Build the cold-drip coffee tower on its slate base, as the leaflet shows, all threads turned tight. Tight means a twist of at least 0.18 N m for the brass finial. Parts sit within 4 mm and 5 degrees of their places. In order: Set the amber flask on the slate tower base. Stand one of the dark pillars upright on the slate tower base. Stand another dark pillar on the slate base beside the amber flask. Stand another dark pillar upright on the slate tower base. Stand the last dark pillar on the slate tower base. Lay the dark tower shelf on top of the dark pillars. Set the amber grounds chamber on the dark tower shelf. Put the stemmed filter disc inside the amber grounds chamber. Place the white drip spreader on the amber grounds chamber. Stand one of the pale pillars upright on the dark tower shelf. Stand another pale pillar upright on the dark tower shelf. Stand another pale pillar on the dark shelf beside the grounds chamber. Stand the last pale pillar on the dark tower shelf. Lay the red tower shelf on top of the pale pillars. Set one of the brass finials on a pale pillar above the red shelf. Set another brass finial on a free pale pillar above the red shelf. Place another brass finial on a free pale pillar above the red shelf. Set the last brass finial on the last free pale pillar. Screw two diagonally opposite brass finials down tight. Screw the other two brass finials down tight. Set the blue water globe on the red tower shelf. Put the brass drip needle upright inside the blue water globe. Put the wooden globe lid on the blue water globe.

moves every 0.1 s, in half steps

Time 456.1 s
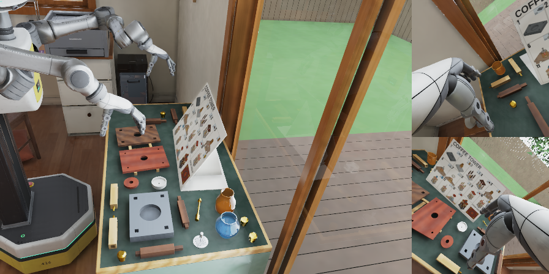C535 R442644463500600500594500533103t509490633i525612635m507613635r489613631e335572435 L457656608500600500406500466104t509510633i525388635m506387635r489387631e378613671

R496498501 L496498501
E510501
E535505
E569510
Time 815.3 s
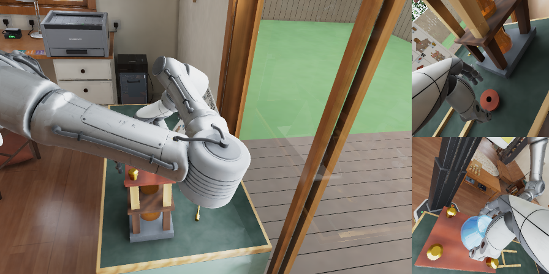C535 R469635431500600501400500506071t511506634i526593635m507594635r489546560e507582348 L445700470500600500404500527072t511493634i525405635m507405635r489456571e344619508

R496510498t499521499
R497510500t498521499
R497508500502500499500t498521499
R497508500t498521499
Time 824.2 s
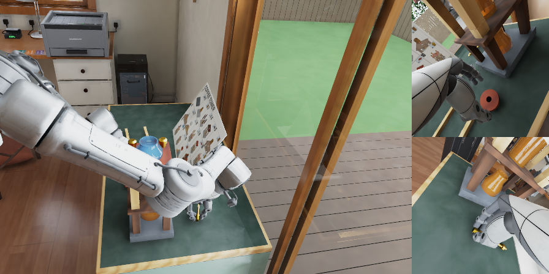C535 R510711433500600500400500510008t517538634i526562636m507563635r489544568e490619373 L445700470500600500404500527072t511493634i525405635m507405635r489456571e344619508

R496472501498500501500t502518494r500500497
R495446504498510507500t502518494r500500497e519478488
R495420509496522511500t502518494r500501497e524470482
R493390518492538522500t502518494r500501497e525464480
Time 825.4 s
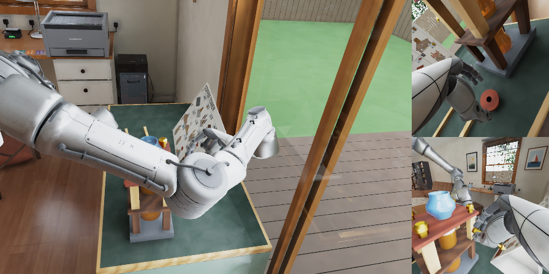C535 R501647441430570489456468584008t517538634i526562636m507563635r489547560e501603358 L445700470500600500404500527072t511493634i525405635m507405635r489456571e344619508

R461382502462528562500t501518494e510476477
R453380498459520562500t501518494e508476471
R444380496457514561500t501518494e497498467
R432382487457508556500t501518494e483524458
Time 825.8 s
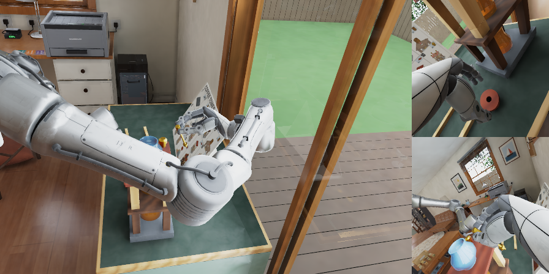C535 R490621441406531485478482596008t516538634i526562636m507563635r489547560e503598351 L445700470500600500404500527072t511493634i525405635m507405635r489456571e344619508

R419390477461502551500t501518494e470544452
R415416465466498541500t501518494e464554450
R419444461473498531500t501518494e466546453
R441478470483498518500t501518494
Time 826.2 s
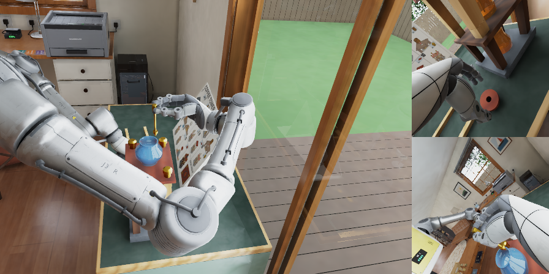C535 R474605434402504480480499598008t516538634i526562636m507563635r489547560e496607339 L445700470500600500404500527072t511493634i525405635m507405635r489456571e344619508

R461500482493498511500t501518494
R482508493t501518494
R492504499t501518494
Rt501518494
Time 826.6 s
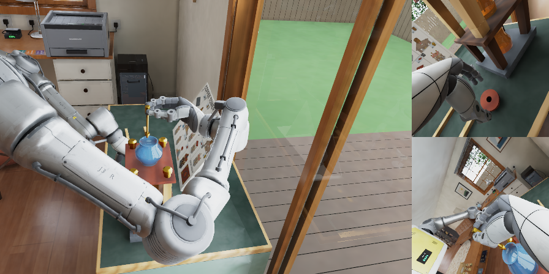C535 R471606432402500479479500598008t516538635i526562636m507563635r489547560e494609336 L445700471500600500404500527072t511493634i525405635m507405635r489456571e344619508

Rt501518494i498490496
Rt501518494
Rt501518494
R497500500499500498500t501518494
R500504500495500496500t501518494
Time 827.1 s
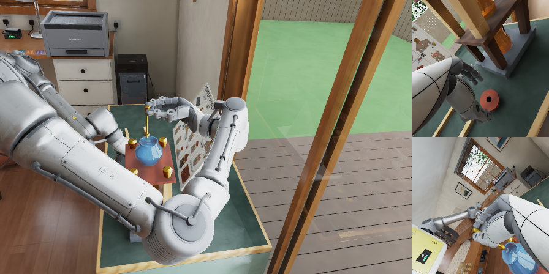C535 R471606432402500479479501598008t516538635i526562635m507563634r489547560e494609336 L445700470500600500404500527072t511493634i525405635m507405635r489456571e344619508

R499512498494500495500t501518494
R497522500496500495500t501518494
R497534500t500518494
R497544500t500518494
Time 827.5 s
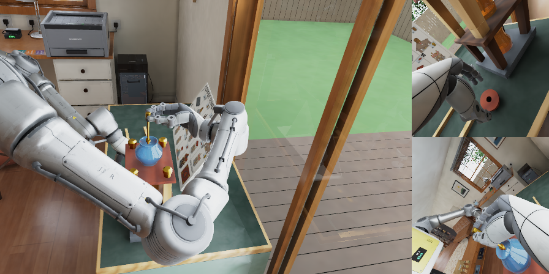C535 R471612432402502479480503598008t516538635i526562635m507563634r489547560e494609336 L445700470500600500404500527072t511493634i525405635m507405635r489456571e344619508

R496546498t500518494
R496544498499500498500t500518494
R496536501t500518494
R496528501t500518494
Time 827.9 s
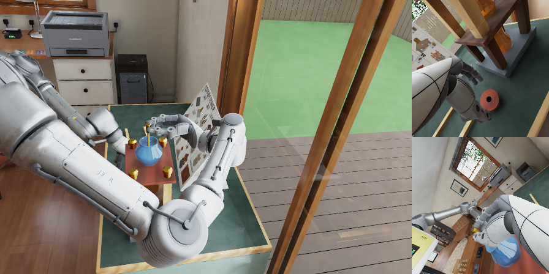C535 R471621432402502479480504598008t516538635i526562635m507563634r489547560e492613338 L445700470500600500404500527072t511493634i525405635m507405635r489456571e344619508

R496516498t500518494
R496506498t500518494
Rt500518494m500494498
Rt500518494
